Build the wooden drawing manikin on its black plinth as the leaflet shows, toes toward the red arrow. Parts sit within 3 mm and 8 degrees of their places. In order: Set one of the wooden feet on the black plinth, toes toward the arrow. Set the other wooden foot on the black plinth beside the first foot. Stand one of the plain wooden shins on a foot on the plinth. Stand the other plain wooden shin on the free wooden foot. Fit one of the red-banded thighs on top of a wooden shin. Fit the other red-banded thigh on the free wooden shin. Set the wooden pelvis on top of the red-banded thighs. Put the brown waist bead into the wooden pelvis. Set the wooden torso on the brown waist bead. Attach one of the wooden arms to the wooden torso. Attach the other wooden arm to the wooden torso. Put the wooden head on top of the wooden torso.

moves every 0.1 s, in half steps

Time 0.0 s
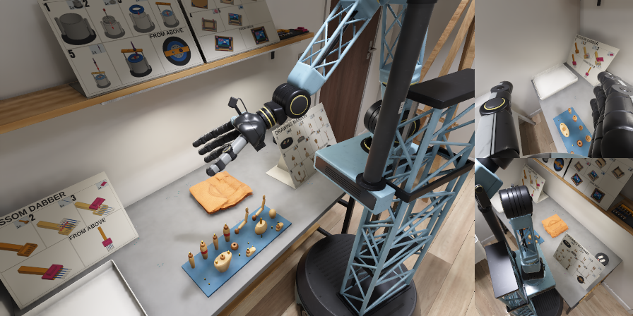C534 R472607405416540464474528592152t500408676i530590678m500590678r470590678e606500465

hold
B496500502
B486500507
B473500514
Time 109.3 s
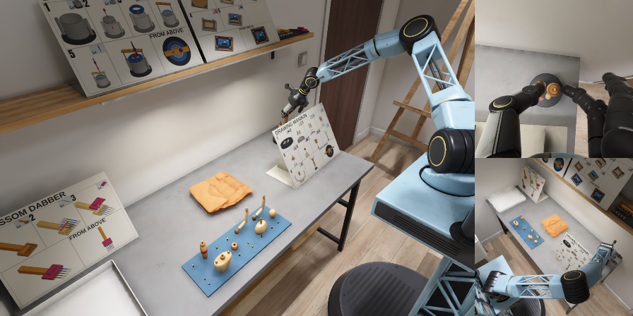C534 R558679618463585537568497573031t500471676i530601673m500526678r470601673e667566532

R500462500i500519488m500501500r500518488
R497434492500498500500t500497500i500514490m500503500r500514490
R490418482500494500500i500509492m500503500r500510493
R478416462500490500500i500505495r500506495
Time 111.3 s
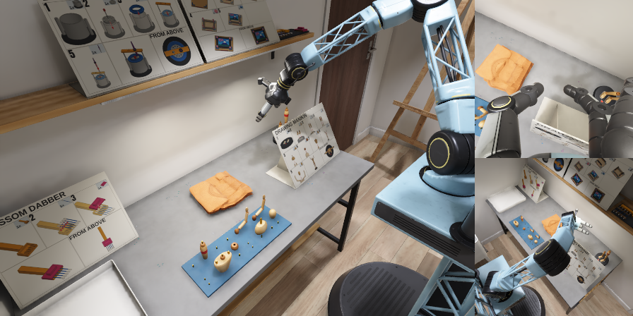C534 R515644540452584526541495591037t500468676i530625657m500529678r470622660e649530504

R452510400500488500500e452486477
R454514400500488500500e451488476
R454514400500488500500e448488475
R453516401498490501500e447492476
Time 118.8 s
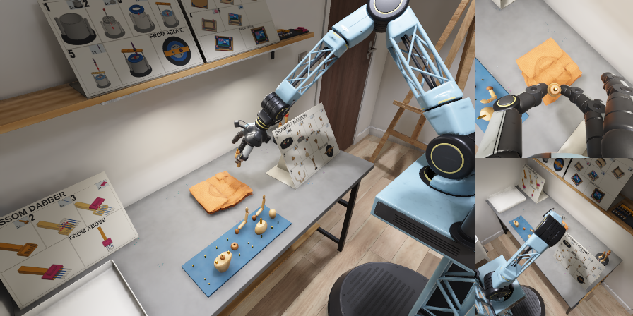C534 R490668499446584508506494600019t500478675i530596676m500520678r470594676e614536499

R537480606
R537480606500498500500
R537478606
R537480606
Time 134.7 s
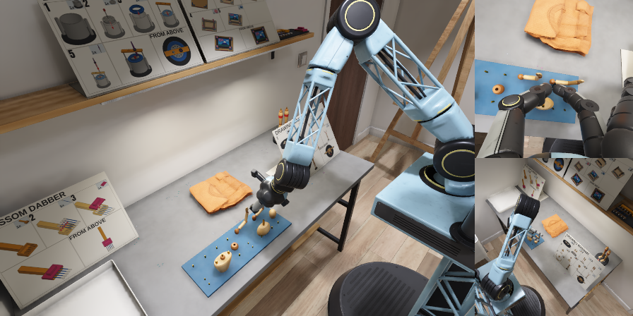C534 R507691445465583543566489575000t500485675i530624657m500508678r470625657e576539466

R503498493503520505500t500494500m500512500
R502500489505532507500t500490500m500514500
R501500487505536507500t500488500m500513500
R502500489507536507500t500488500m500512500
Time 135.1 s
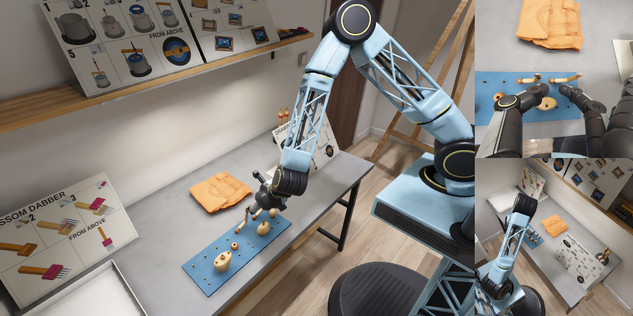C534 R508691443471581551579491560021t500477676i530625657m500521678r470625657e572541461

R502498489509536506500t500488500m500512500
R501500487509536506500t500488500m500511500
R499500488509536506500m500508500
R500500490510534503500
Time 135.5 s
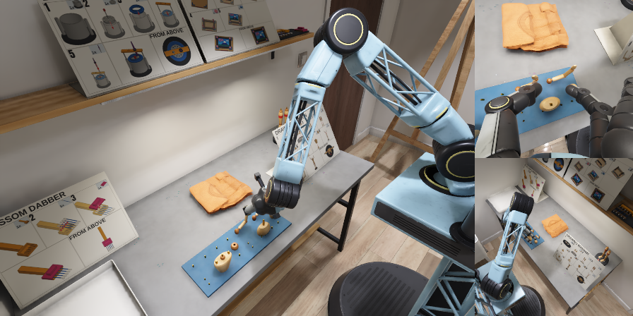C534 R508691441482577562593492537047t500464676i530625657m500534678r470625657e565546455

R500500490510534503500
R500500490510536503500
R501498487510536503500
R501500487511534502500
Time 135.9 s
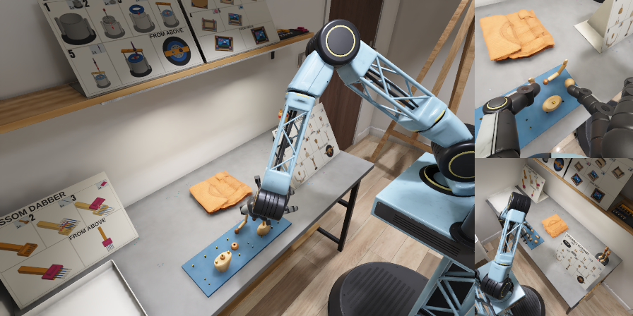C534 R509690439497572569599493511051t500462676i530625657m500536678r470625657e558552449

R500500490511534502500
R500502490510536500500
R499502491510536500500
R499504491510536500500
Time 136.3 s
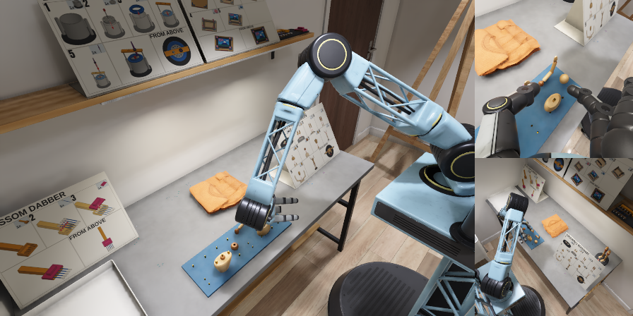C534 R509691437515567573599494485051t500462676i530625657m500536678r470625657e552559444

R500506493510534500500
R500506493510534498500
R501508494510536498500
R499510496510536498500
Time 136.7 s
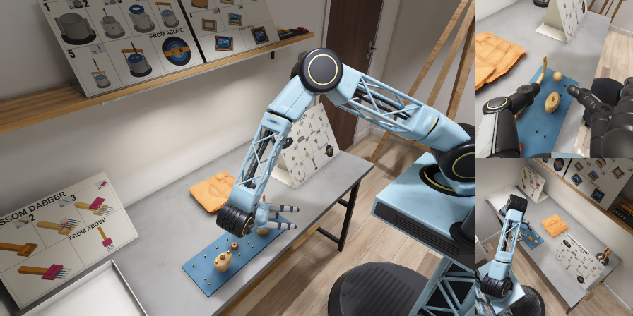C534 R509692435534562571591496460051t500462676i530625657m500536678r470625657e547567441

R499510498509534496500
R498516501508528497500
R500528503504516499500e482542505
R500528500502506499500e486534505
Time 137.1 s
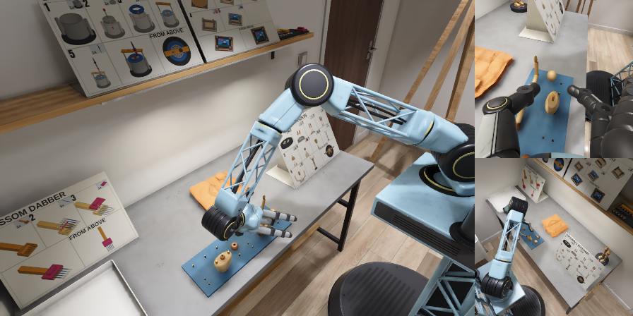C534 R509696435549558566582497442051t500462676i530625657m500536678r470625657e543576440

R500516500
R502504499500500500500
hold
hold
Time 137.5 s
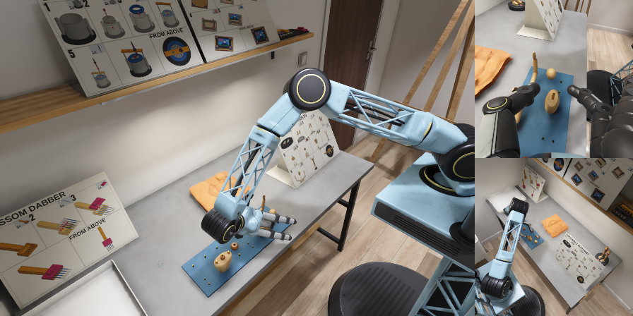C534 R509697434550557565581496442051t500462676i530625657m500536678r470625657e542578440

R501516502
R501532502
R500546500
R499550498
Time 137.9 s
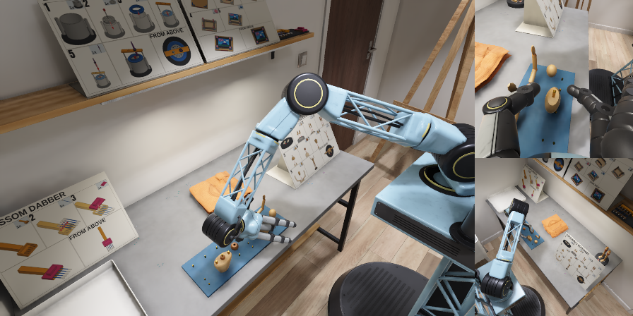C534 R509703435550557565581496442051t500462676i530625657m500536678r470625657e540582440

R502550499
R501546502
R501538502
R500528500
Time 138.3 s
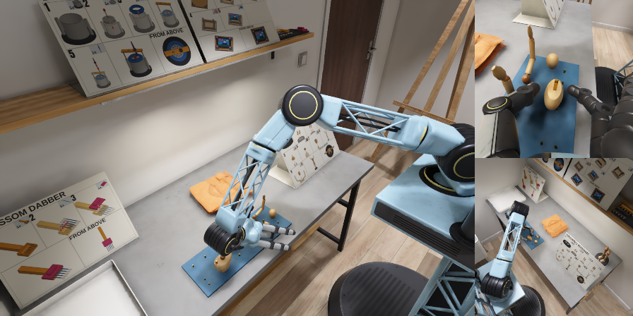C534 R509713435550557566581496442051t500462676i530625657m500536678r470625657e538590439

R500514500498502501500
R500504500
hold
hold
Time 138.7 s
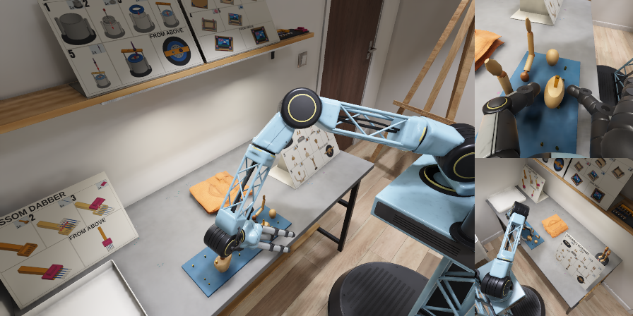C534 R509715434550558565581496441051t500462676i530625657m500536678r470625657e537591439

Rt500503500m500496500
Rt500505500m500495500
Rm500495500
Rt500505500m500495500
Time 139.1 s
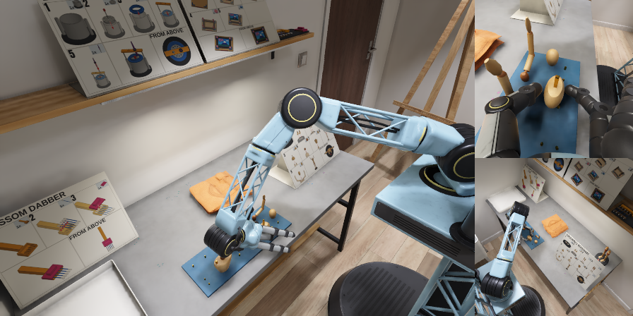C534 R509715434550558565581496441042t500466676i530625657m500531678r470625657e537591439

Rt500505500m500495500
Rm500495500
Rt500504500m500495500
Rt500501500m500499500
Rt500504499i500498502m500492498r500498502
Rt500509497i500493506m500484494r500493506
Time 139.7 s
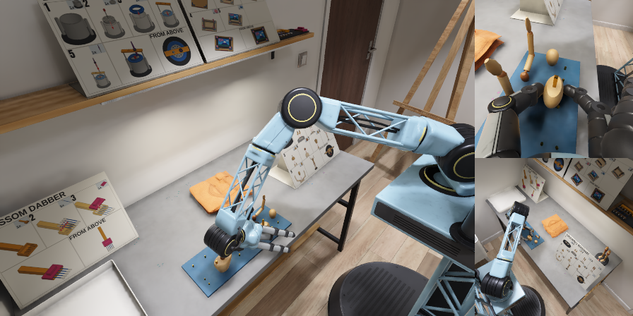C534 R509715434550558565581496441035t500469676i530625657m500527678r470625657e537591439

Rt500514496m500478492
Ri500492506r500492506
R500486500t500515496i500492506m500479493r500492506
R500464500i500492506r500492506
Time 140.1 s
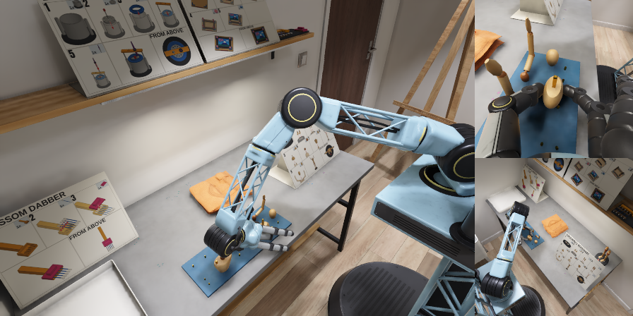C534 R509714434550558565581496441032t500471675i530615665m500526677r470615665e537590439

R501436502i500492505m500478492r500492505
R500414503t500515495i500492505m500477492r500492505
R495404518i500492505r500492505
R488408542502500499500i500492505r500492505
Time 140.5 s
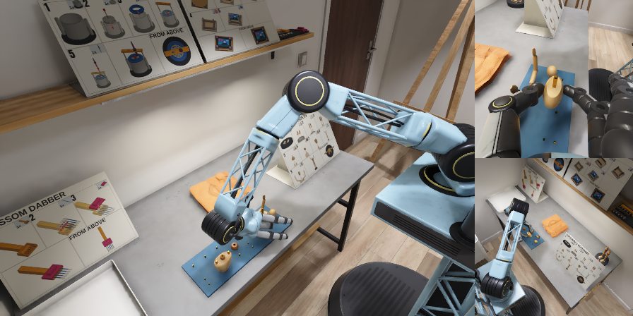C534 R509698436549558565581497441031t500471675i530606671m500526678r470606671e542578441

R483424570i500492504r500493504
R479442588
R477458599
R473470604i500496501r500498500
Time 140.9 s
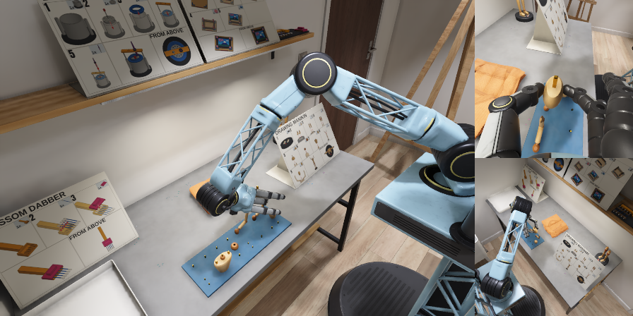C534 R504685453550558565581496441031t500471675i530598675m500526678r470599675e548569449

R472478607
R472482607r500498501
R473482604r500497501
R474482606
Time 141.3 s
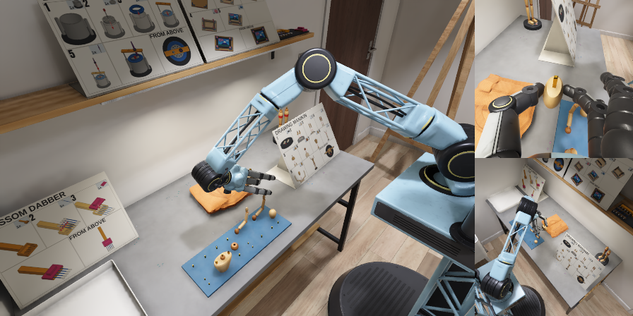C534 R498681475550557565580496441031t500471675i530594676m500526678r470596676e550569458

R475484608
R475484608501500502500
R478486608501504502500
R479488610500506500500
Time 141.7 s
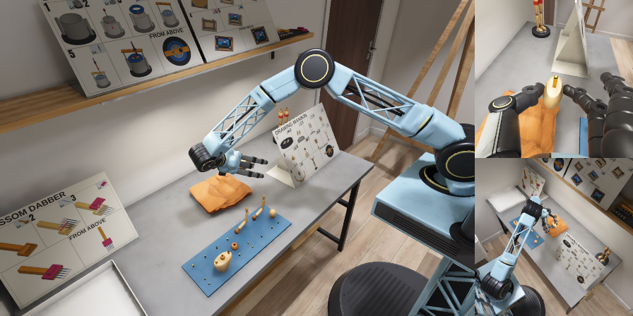C534 R493677498551558564579496439031t500471675i530594676m500526678r470594676e552572466

R483490612500508500500
R486490610501508502500
R492492611503508500500
R492494611503508500500
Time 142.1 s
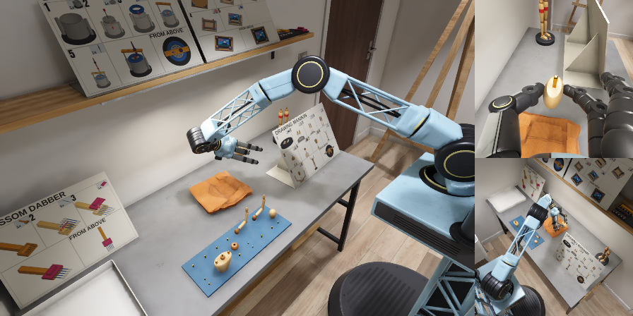C534 R490675521556558560575496434031t500471675i530594676m500526678r470594676e552579474

R496498613501510502500
R500498612501510502500
R510496612502508499500
R517496608502508499500
